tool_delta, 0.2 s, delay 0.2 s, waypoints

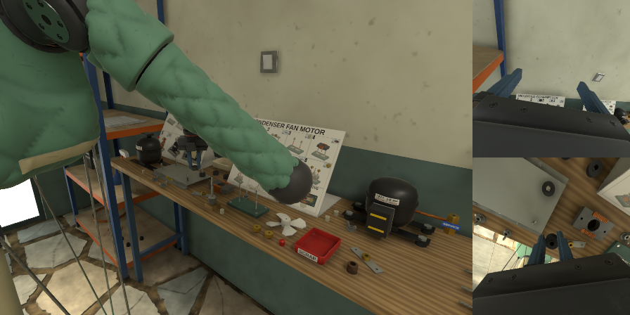R -167 362 1000, 0 100 7, 100 0 -5, 23. L -549 -210 1252, 80 7 59, 59 -3 -81, 110. Base. Camera 459, 0 31 95, 100 0 0

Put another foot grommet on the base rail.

R511460512499500507495 L500501500500500500500 B500501500
